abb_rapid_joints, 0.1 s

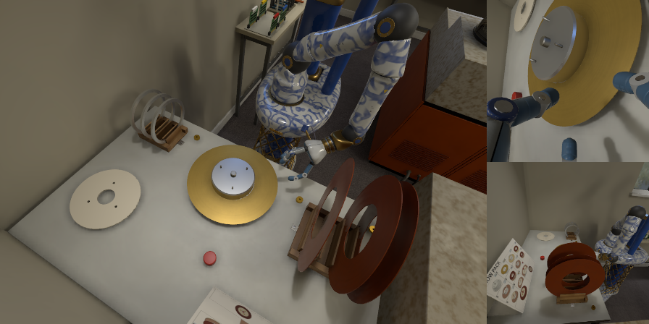R joints -68 43 -9 128 -60 57 -12, 363 130 115, 53 -66 -52, -33 41 -85, 73, tips 0 -19 148, 49 30 146, -49 31 147. Torso joints 579. Base. Camera 887 161 810, -53 -20 -82, -46 88 8
MoveAbsJ [-68.2,43.3,-8.7,128.2,-59.8,57.0,-12.4], vmax, fine, tool0;
g_MoveTo 72.9;
Set_thumb [0.0,-18.8,147.7];
Set_index [48.6,29.6,146.0];
Set_middle [-49.0,30.5,146.9];
Set_torso [579.4];
Set_base [0.0,0.0,0.0];

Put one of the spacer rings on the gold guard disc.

MoveAbsJ [-67.7,42.0,-8.6,128.3,-59.1,57.3,-13.8], vmax, fine, tool0;
g_MoveTo 72.4;
Set_thumb [0.0,-18.7,147.4];
Set_index [49.0,29.6,146.3];
Set_middle [-50.2,29.8,146.9];
Set_base [0.1,-0.1,0.0];
